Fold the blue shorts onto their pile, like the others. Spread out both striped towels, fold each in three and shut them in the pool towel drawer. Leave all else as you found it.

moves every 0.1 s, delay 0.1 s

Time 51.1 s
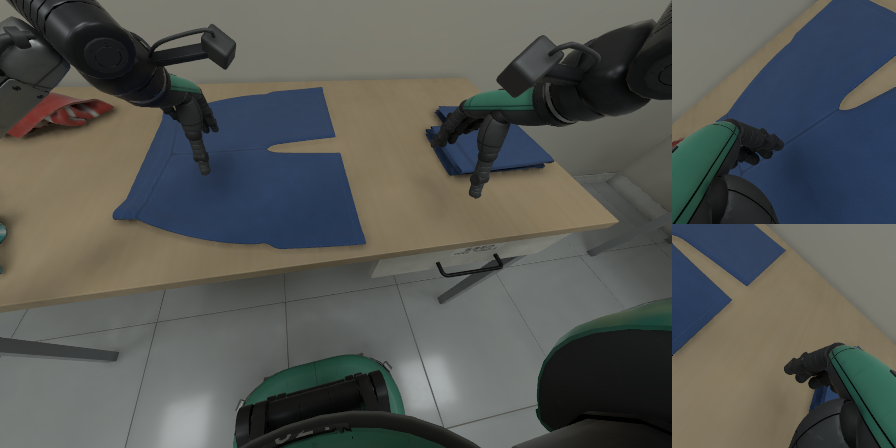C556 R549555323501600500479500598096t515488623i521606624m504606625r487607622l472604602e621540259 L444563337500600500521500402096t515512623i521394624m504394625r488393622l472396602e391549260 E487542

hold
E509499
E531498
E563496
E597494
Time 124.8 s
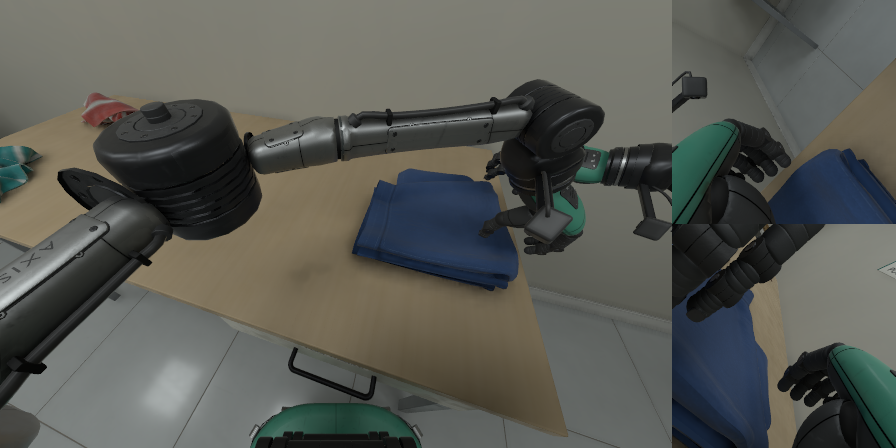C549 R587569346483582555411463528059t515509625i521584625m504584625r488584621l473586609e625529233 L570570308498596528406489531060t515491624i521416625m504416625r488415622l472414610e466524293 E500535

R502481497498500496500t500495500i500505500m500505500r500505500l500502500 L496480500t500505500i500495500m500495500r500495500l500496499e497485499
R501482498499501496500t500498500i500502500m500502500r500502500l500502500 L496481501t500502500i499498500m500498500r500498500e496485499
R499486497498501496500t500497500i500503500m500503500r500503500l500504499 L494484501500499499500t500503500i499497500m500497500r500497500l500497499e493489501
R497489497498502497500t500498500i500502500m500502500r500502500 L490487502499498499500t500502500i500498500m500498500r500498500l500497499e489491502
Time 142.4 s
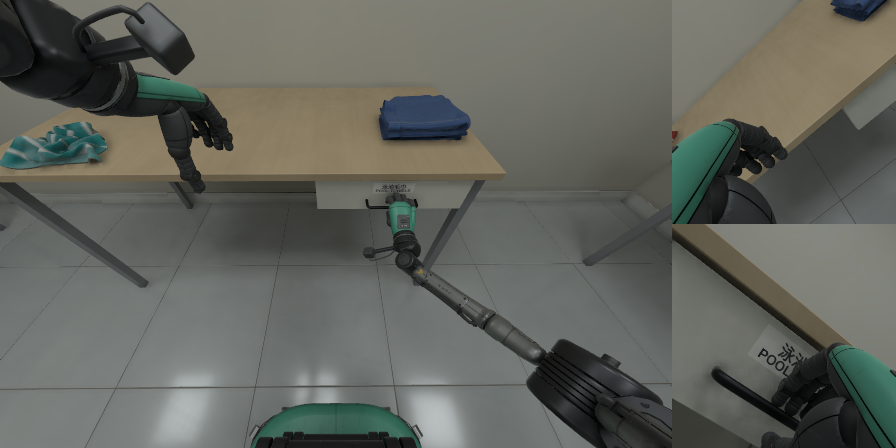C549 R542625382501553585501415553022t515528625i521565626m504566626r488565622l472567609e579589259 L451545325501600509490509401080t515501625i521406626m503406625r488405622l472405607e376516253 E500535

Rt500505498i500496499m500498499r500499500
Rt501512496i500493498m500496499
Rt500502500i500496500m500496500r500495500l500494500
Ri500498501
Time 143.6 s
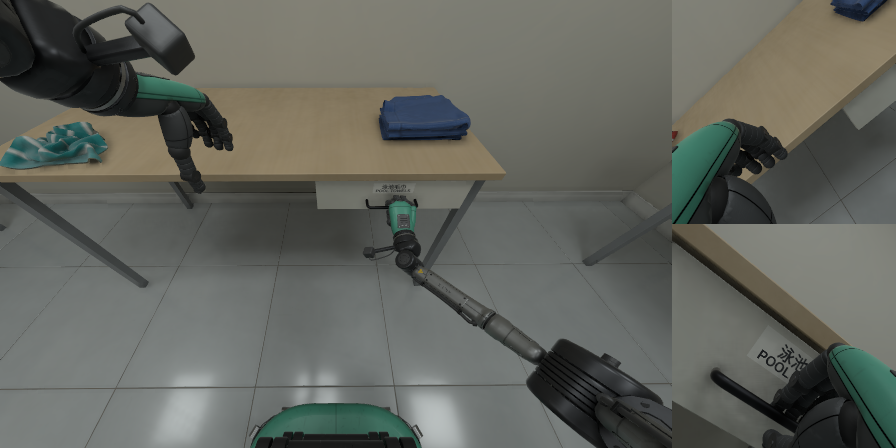C549 R542624382501553585501415553008t515531624i521554625m504553626r487558621l472555609e579588259 L451546325501600509490509401080t515501625i521406626m503406625r488405622l472405607e376516253 E500535

Rt503529488i499483493m500494496r500497499l501499500
Rt504529486i499481491m501492496r501496499l501498500
Rt503526487m501493496
Rt503526487i495480491m501492496l500497499
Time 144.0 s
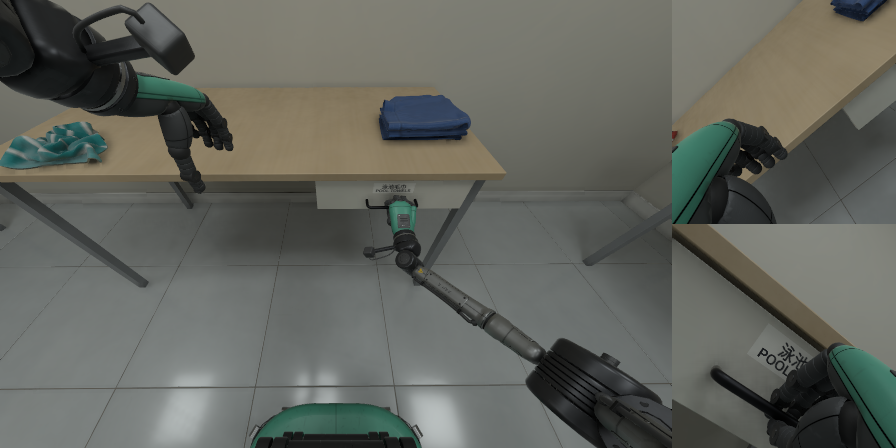C549 R542624382502553585501415553000t516540622i522552625m504552624r488556621l473555609e578588259 L451546325501600509490509401080t515501625i521406626m503406625r488405622l472405607e376516253 E500535

Ri499479491r500496499l501496499
Rt504527487
Ri498478490m500492497
hold
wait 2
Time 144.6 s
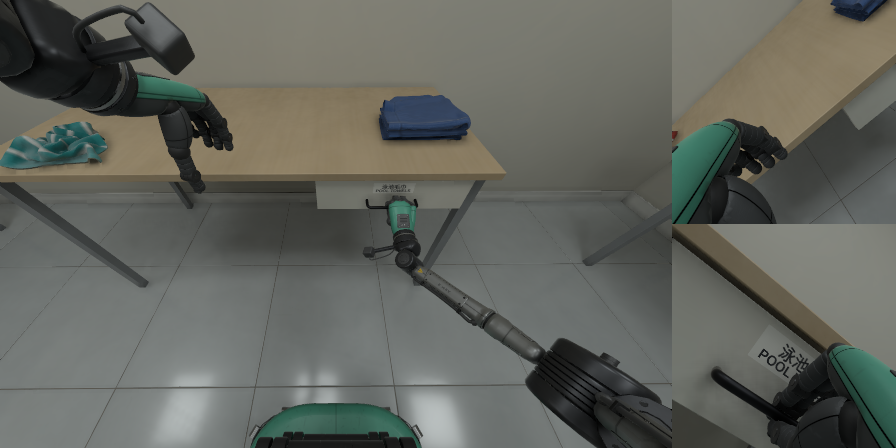C549 R542624382502553585500415553000t516539622i522552626m505550625r488555621l472553609e578588259 L451546325501600509490509401080t515501625i521406626m503406625r488405622l472405607e376516253 E500535

R500501496t504529486i497477489r500496498
R500501494
R500501492
R500501489
R499500487
R499500484t504529485i497477489m500491495
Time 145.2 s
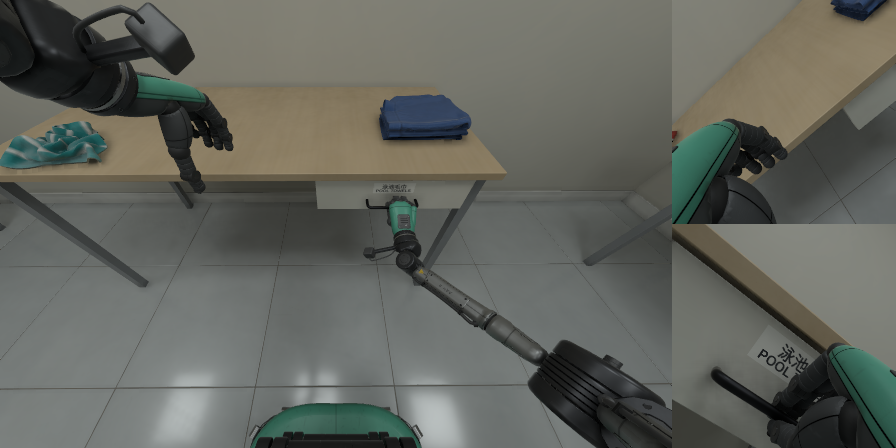C549 R542624381501553585500415553000t516540623i521553626m505551625r487556622l472554610e580589257 L451546325501600509490509401080t515501625i521406626m503406625r488405622l472405607e376516252 E500535

R499500483
R499500482
R499500481
R499500478
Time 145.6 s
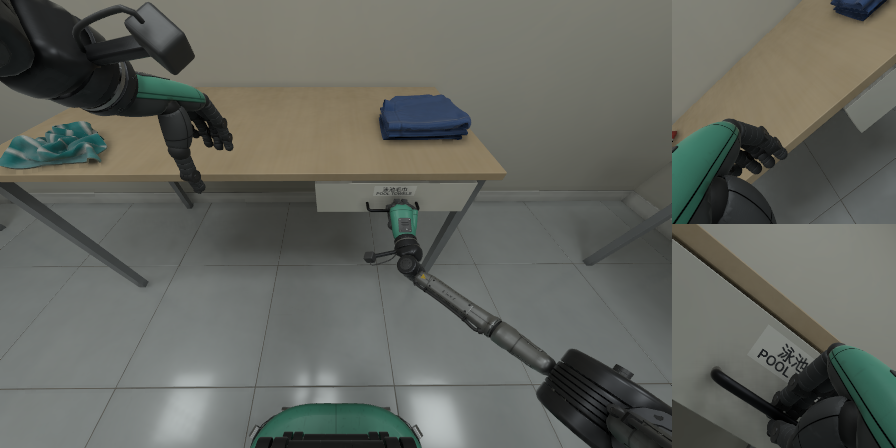C549 R542624377501553585500415553000t516540623i522553626m505551625r487556622l472554610e581589255 L451546325501600509490509401080t515501625i521406626m503406625r488405622l472405607e376516252 E500535

R499500475
R499500473
R499500471
R499500469
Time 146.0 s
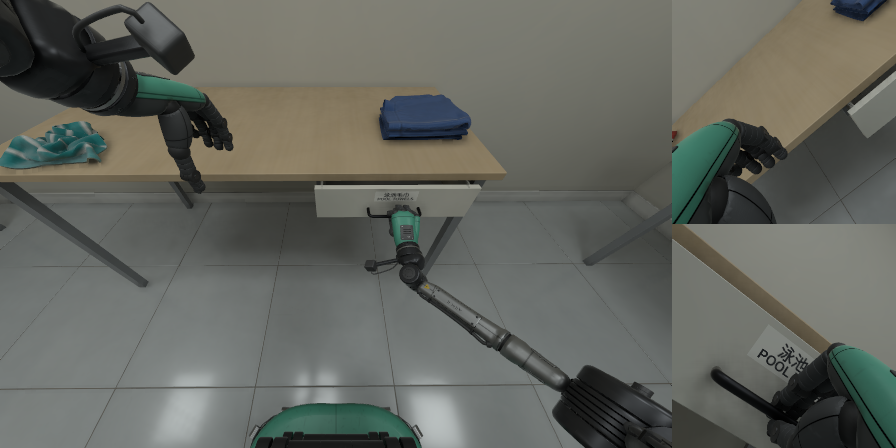C549 R542624369501553585500415553000t516540623i522553626m505551625r487556622l473554610e585590248 L451546325501600509490509401080t515501625i521406626m503406625r488405622l472405607e376516252 E500535

R499500466
R499500465e516497480
R499500465
R499500464
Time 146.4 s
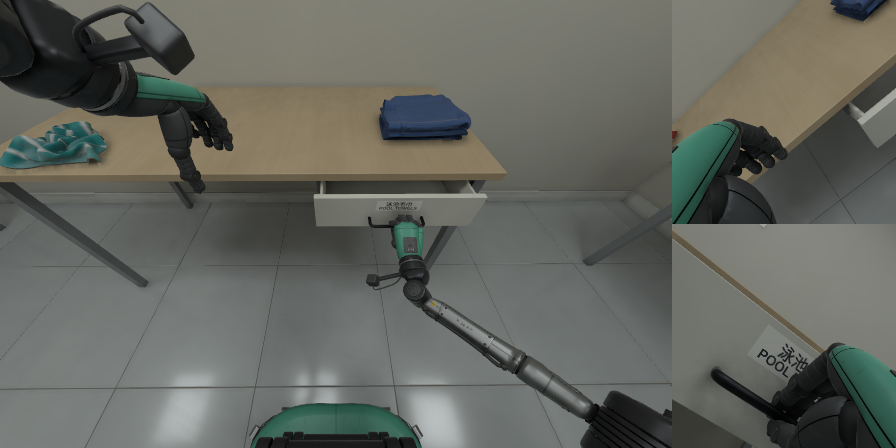C549 R542624360501553585500415553000t516540623i522553626m505551625r487556622l473554610e589590243 L451546325501600509490509401080t515501625i521406626m503406625r488405622l472405607e376516252 E500535

R498500463
R498500463
R498500464
R498500465
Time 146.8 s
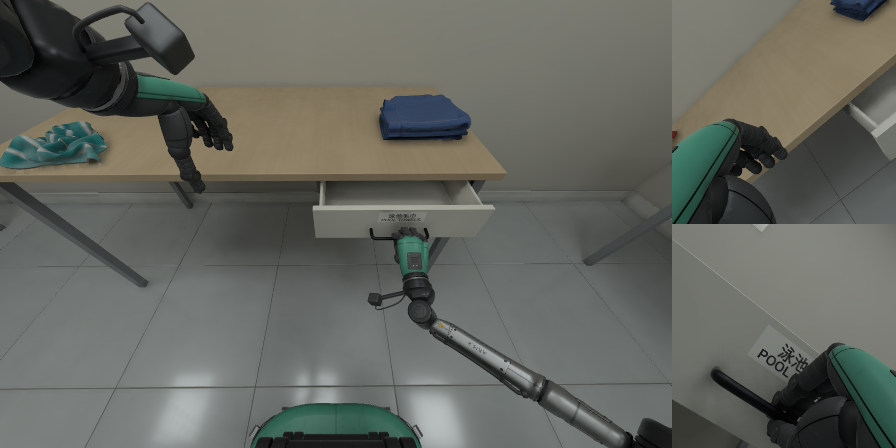C549 R542624349501553585500415553000t516540623i522553626m505551625r487556622l472554610e594589236 L451546325501600509490509401080t515501625i521406626m503406625r488405622l472405607e376516252 E500535

R498500466
R498500467
R498500469
R498500471
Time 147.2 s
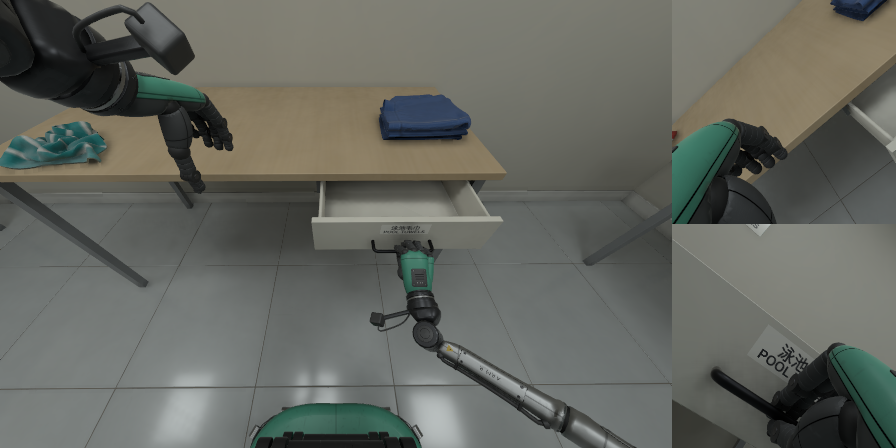C549 R542624337501553585500415553000t516540623i522553626m505551625r487556622l472554610e598586228 L451546325501600509490509401080t515501625i521406626m503406625r488405622l472405607e375516252 E500535

R498500473
R498500476
R498500479
R498500484
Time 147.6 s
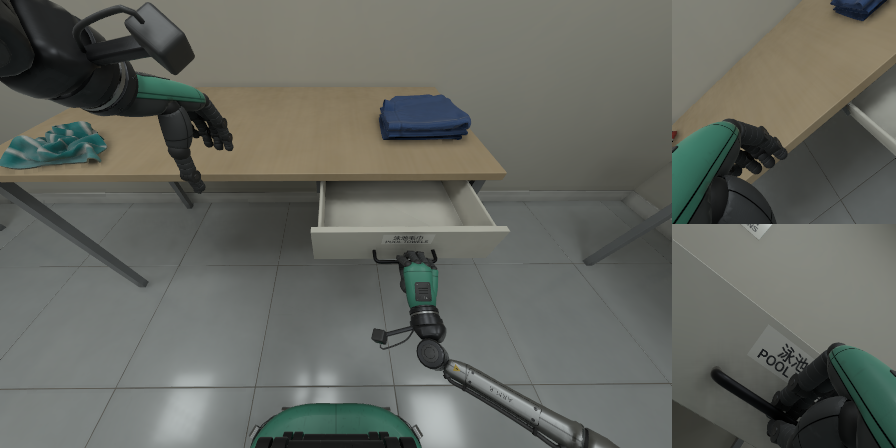C549 R542624330501553585500415553000t516540623i522553626m505551625r487556622l472554610e600585225 L451546325501600509490509401080t515501625i521406626m503406625r488405622l472405607e375516252 E500535

hold
hold
hold
R498500488
R498500485
